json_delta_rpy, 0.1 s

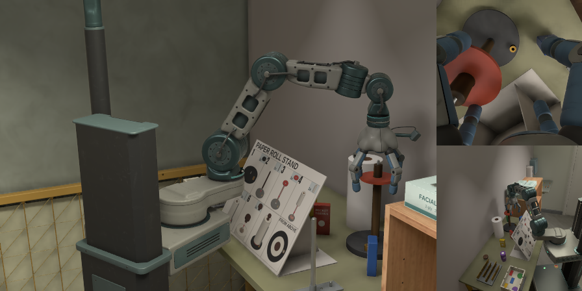R 395 -419 227, 3 0 -100, -91 42 -3, 120, tips 0 -73 158, 65 0 158, 0 66 158, -74 0 158. Base. Camera -1121 -1092 808, 75 60 -28, 62 -78 -3

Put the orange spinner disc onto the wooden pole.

{"arm": {"position": {"x": -0.7, "y": 1.4, "z": -15.5}, "rotation": {"roll": 0.7, "pitch": -1.3, "yaw": -1.5}, "grip": 0.65}}
